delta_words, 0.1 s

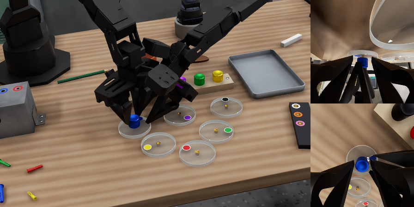R -91 506 678, -1 100 1, 62 0 78, 32. L -70 515 695, -64 58 -50, 61 0 -79, 36. Camera 1258, -5 57 82, 100 9 0

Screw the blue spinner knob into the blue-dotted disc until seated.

R near 1 ccw 21 L right 0 tipaway 0
